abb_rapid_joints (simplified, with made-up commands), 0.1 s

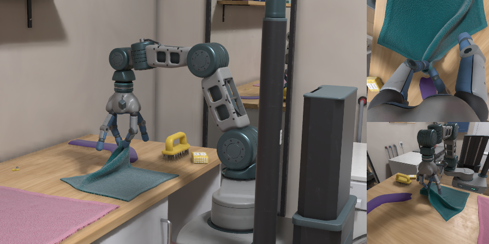R joints 73 -68 18 82 0 80 12, 510 -195 100, 0 0 -100, 95 -30 0, 3, tips 0 -8 158, 97 0 156, 0 13 158, -97 0 156. Torso joints 504. Camera -420 1443 515, 40 -90 -18, -91 -41 2
MoveAbsJ [73.1,-68.0,17.8,82.0,0.1,79.9,12.5], v10, fine, tool0;
g_MoveTo 2.6;
Set_thumb [0.0,-8.3,157.7];
Set_index [97.1,0.0,155.8];
Set_middle [0.0,13.4,157.8];
Set_ring [-97.1,0.0,155.8];
Set_torso [504.4];

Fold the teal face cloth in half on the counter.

MoveAbsJ [75.8,-71.4,14.2,86.7,0.8,79.5,3.5], v200, fine, tool0;
g_MoveTo 0.0;
Set_thumb [0.0,-0.1,153.4];
Set_index [97.9,0.0,155.8];
Set_middle [0.0,2.0,152.3];
Set_ring [-97.9,0.0,155.8];
